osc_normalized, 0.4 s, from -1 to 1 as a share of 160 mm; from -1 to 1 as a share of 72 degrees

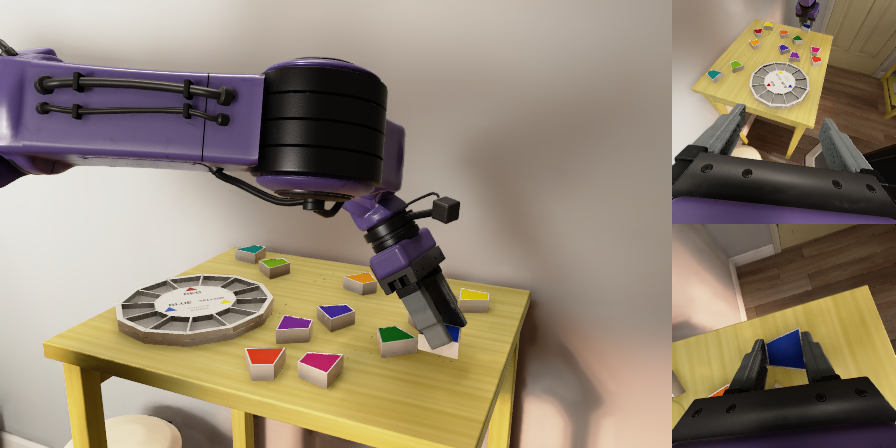R 377 -633 58, -18 -53 -83, -95 32 0, 44. L 448 35 250, 4 -83 -56, -100 1 -10, 94. Camera -326 -632 382, 95 19 -27, 20 -98 0

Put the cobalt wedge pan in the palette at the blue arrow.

[0.035, 0.497, 0.083, 0.005, 0.005, -0.022, 0.15, 0.000, 0.000, 0.000, 0.000, 0.000, 0.000, -1.00]
